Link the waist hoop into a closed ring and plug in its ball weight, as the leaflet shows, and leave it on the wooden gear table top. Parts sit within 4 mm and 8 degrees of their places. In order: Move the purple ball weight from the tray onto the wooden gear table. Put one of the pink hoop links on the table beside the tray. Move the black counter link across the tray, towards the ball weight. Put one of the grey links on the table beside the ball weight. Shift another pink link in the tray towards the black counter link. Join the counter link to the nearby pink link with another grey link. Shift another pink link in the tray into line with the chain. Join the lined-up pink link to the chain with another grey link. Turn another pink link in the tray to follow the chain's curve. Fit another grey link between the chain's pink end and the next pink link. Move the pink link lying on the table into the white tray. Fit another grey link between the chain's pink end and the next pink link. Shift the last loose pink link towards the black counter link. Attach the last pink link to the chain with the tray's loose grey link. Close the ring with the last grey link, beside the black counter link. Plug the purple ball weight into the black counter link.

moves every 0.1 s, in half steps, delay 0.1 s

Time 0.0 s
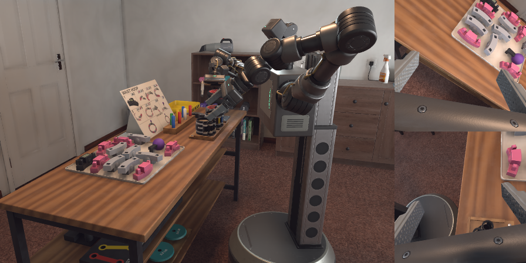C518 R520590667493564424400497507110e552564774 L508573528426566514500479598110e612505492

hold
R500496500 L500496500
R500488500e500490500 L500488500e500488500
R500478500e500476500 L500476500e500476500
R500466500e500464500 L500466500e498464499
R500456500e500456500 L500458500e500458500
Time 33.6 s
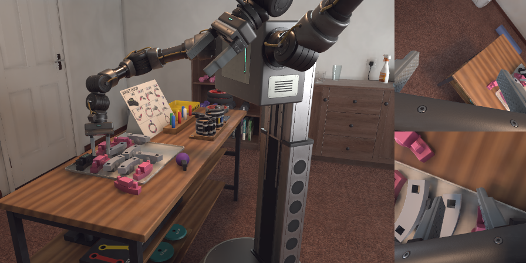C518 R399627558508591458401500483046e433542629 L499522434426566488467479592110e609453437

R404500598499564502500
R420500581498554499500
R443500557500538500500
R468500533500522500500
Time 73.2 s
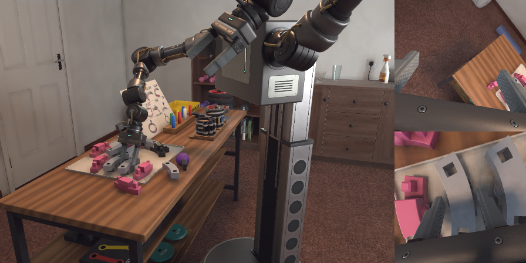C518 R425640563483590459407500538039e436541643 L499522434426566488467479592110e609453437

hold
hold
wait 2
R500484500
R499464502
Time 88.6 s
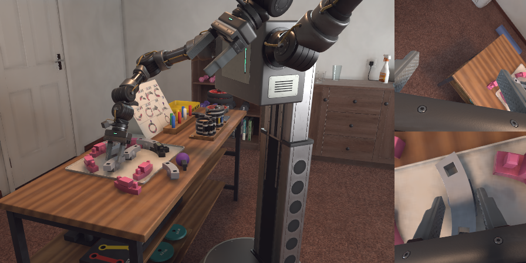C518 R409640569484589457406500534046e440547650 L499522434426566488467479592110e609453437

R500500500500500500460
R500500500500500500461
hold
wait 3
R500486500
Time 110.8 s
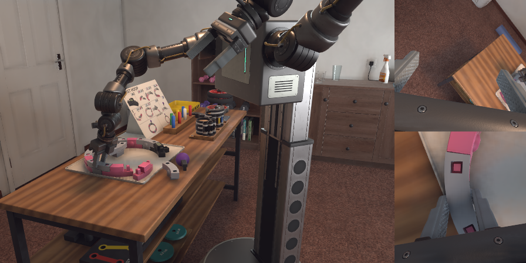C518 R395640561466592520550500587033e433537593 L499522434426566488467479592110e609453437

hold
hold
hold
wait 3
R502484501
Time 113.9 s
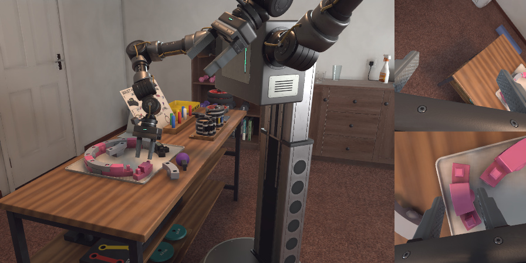C518 R443633558486591462406500535046e432533633 L499522434426566488467479592110e609453437

R500538500
R500520500
R500508500
hold
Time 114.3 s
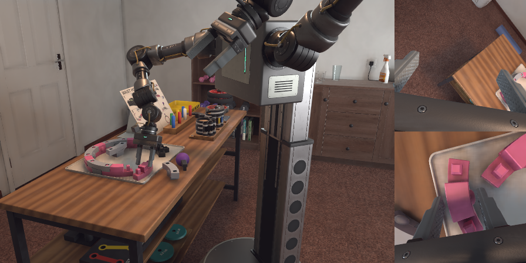C518 R443640558486591462406500535046e433539632 L499522434426566488467479592110e609453437

hold
R500500500501500498460
R500500500501500498460
R500500500500500500460
R500500500500500500467
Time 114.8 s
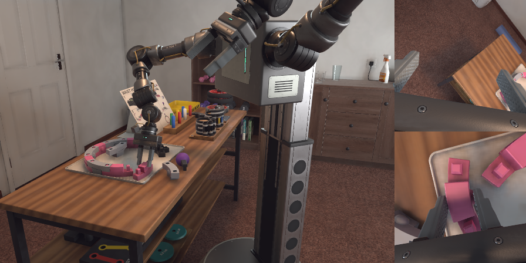C518 R443640558486592462406500535033e432539632 L499522434426566488467479592110e609453437

hold
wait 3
R502484501
R502466501
R500442500
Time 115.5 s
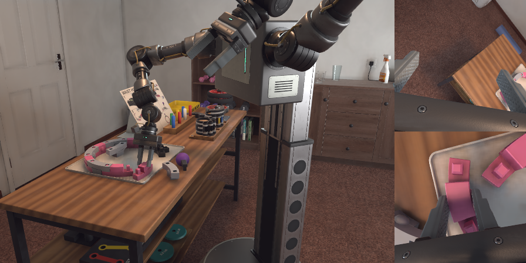C518 R443639558486592463406500535033e432538632 L499522434426566488467479592110e609453437

R503430506
R511440525500506500500
R523464549500510500500
R534488574500516500500e521510576
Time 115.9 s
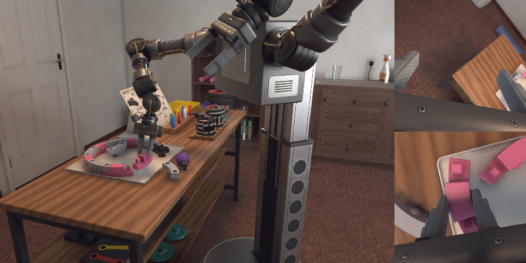C518 R444628559486592462407500536033e432530635 L499522434426566488467479592110e609453437

R539500586500518500500e532524587
R533516571500516500500
R522532547500512500500
R510552519
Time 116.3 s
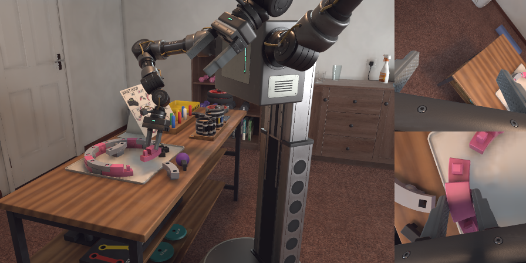C518 R451627574482592464411500546033e436533649 L499522435426566488467479592110e609453437

R503562506
R498554499
R500536500
R500518500
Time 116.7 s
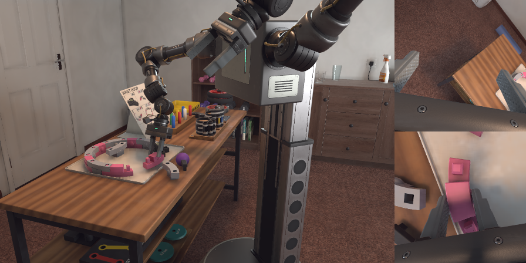C518 R452637576481592465412500548033e440542652 L499522434426566488467479592110e609453437

R502506501
hold
hold
hold
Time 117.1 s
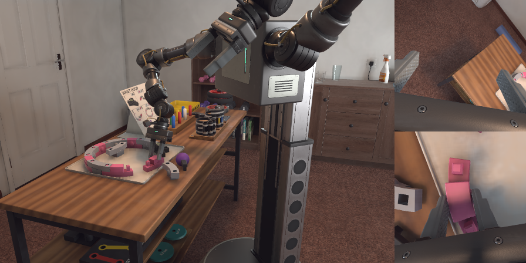C518 R452640576481592465412500548033e440544652 L499522434426566488467479592110e609453437

R500500500500500500513
hold
hold
hold
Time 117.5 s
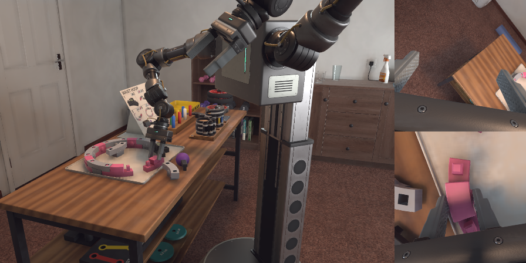C518 R452640576481592465412500548046e440544652 L499522434426566488467479592110e609453437

hold
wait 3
R499486502
R495468504
R481446513
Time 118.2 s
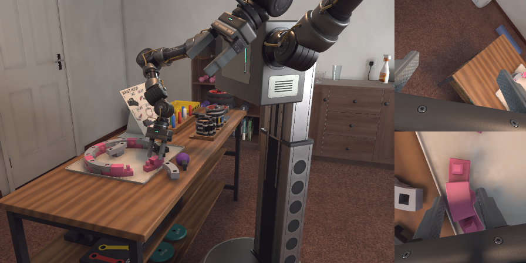C518 R452638576481592465412500548046e440543652 L499522434426566488467479592110e609453437

R462436527499498502500
R435450546e519440564
R409470564497496501500e534448574
R393490576498496499500
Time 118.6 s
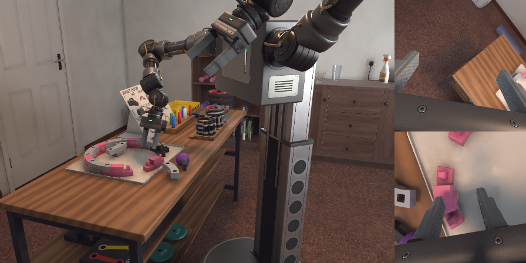C518 R443628582480591464412500547046e441534660 L499522434426566488467479592110e609453437

R388496582497494501500
R388500582
R389500580499496502500
R394498574499496502500
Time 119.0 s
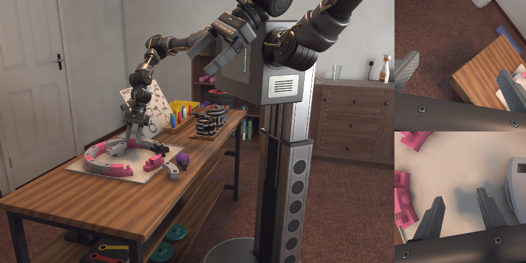C518 R421628598482591462410501545046e449528672 L499522434426566488467479592110e609453437

R405498568499496502500
R430500550e498492499
R455500532
R479500513
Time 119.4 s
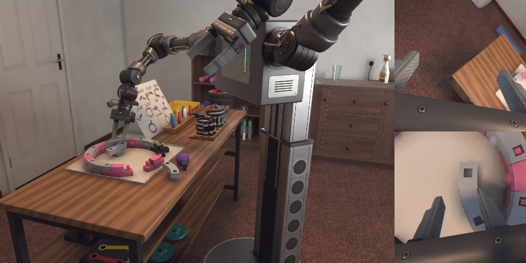C518 R405627610482590461409500542046e450527674 L499522434426566488467479592110e609453437

hold
hold
hold
hold
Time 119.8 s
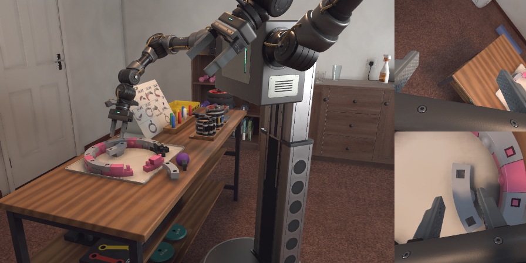C518 R403627610482590461410500543046e450526674 L499522434426566488467479592110e609453437

R502510501
R502524501
R500544500
R498556499
R500552500500498500500
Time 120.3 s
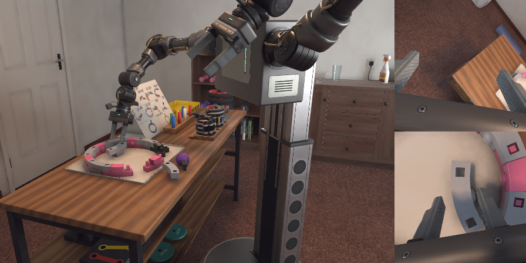C518 R403631611482590461410500543046e449528673 L499522434426566488467479592110e609453437

R500538500
R500520500
hold
R500500500
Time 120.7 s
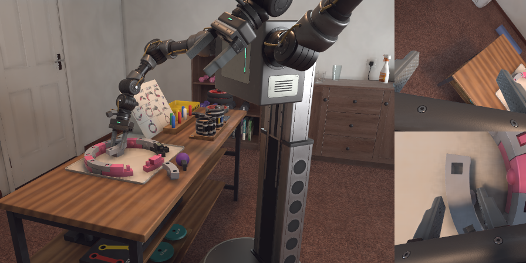C518 R403640610482590461409500542046e448533670 L499522434426566488467479592110e609453437

R500500500
R500500500500500500460
R500500500500500500460
R500500500500500500460
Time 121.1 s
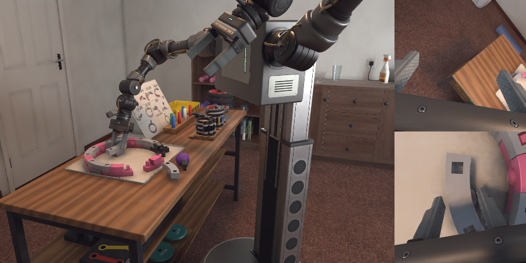C518 R403640610482590461409500542043e448533670 L499522434426566488467479592110e609453437

R500500500500500500464
hold
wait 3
R500484500
R500468500
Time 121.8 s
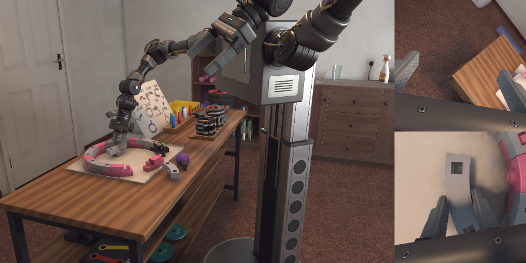C518 R403640610482590461409500542033e448533670 L499522434426566488467479592110e609453437

R501442498
R506430494500502500500
R515440477500508500500
R530464455500512500500e497484498
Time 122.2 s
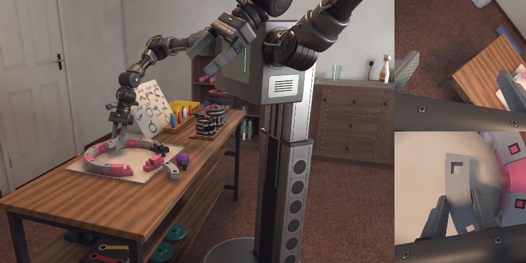C518 R404629610481590461410500543033e449528673 L499522434426566488467479592110e609453437

R548488426500520500500e482494479
R559496403500526500500
R571500386500530500500
R575498382498532499500
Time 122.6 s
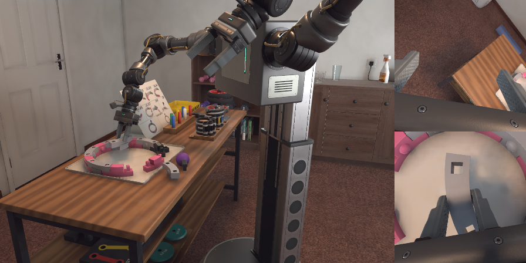C518 R413626595476590464417500555033e447527670 L499522434426566488467479592110e609453437

R577500383498532499500
R576500385498532499500e442518371
R576500385500532500500
R574500384500532500500
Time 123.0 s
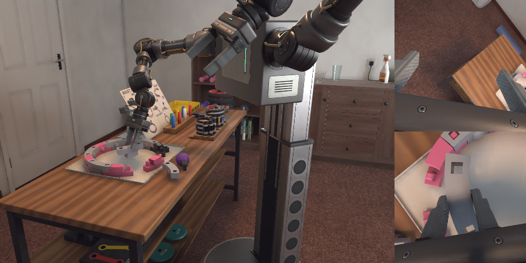C518 R428626573469590469430501572033e437531652 L499522434426566488467479592110e609453437

R571500391501532498500
R564498403500528500500
R547498428500522500500
R531500453500514500500
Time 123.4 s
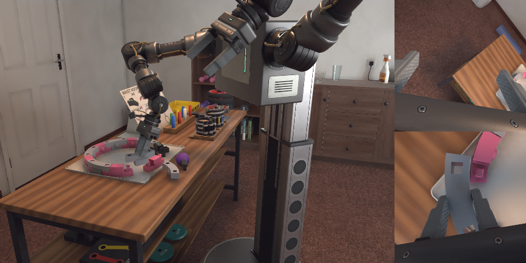C518 R441626552464590476445500583033e430533616 L499522434426566488467479592110e609453437

R514500478
R506500494500504500500e502496476
Re500494491
hold
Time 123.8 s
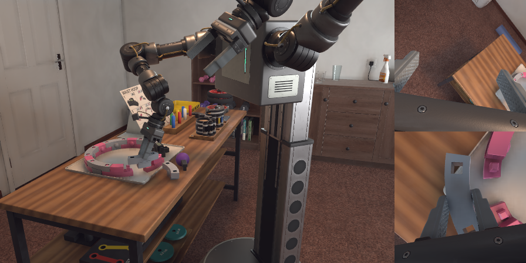C518 R444626548463590478449500586033e431534602 L499522434426566488467479592110e609453437

hold
R492500514
R482500531
R470502554
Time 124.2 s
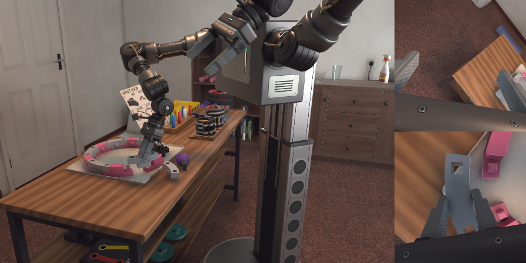C518 R443626549463590478449500586033e431533603 L499522434426566488467479592110e609453437

R464504565
R469518556
R480530535
R491534516
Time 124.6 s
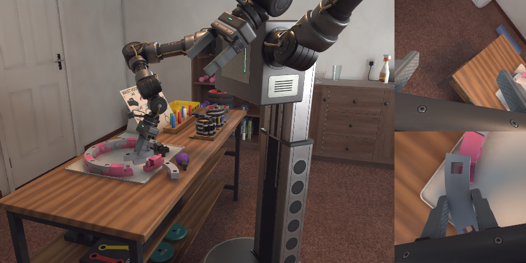C518 R437628560463590478449500586033e430534619 L499522435426566488467479592110e609453436

R497526505
R500514500
hold
R500500500
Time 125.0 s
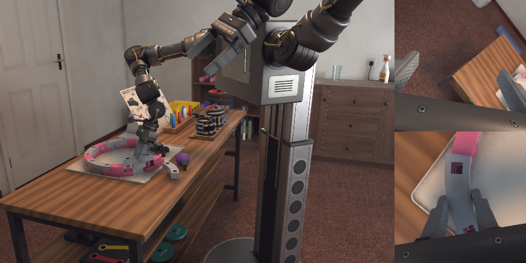C518 R436633561463590478449500586033e431538623 L499522434426566488467479592110e609453437

hold
hold
R500502500
R501504498
R501506498
